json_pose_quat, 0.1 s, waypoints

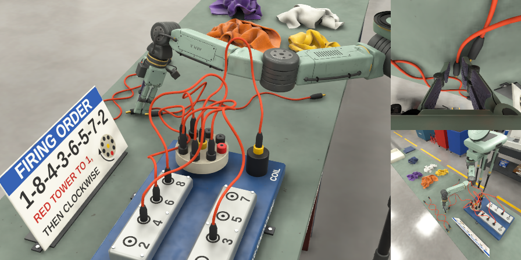R 895 273 25, 26 24 -93, -69 72 -1, 25. Base. Camera 137 1489 911, 35 -75 -57, -90 -43 0
{"arm": {"position": [0.895, 0.273, 0.025], "rotation": [0.170, -0.367, 0.912, 0.065], "gripper": 0.025}, "base": [0.000, 0.000, 0.000]}

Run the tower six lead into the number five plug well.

{"arm": {"position": [0.895, 0.273, 0.023], "rotation": [0.170, -0.368, 0.912, 0.065], "gripper": 0.000}, "base": [0.000, 0.001, 0.000]}
